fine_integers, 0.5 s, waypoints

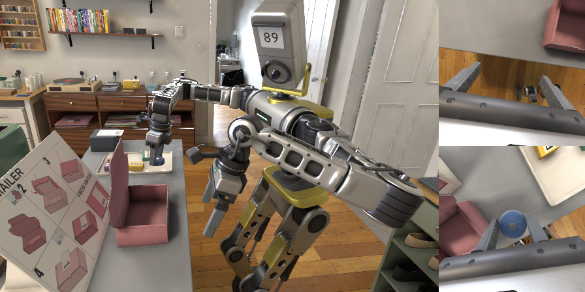R 461 -128 118, 14 -10 -99, -53 -85 1, 48. L 406 318 188, 33 -9 -94, -26 -96 0, 110. Base. Camera 569 800 574, -33 -86 -40, -94 34 4
46128,-12831,11769,29583,-8446,2537,4841,40581,31821,18822,30271,-4053,5309,11000,0,0,0

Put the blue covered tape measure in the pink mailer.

52445,5918,10048,30931,-3444,2778,4365,40581,31820,18828,30259,-4057,5313,11000,-2,0,-2
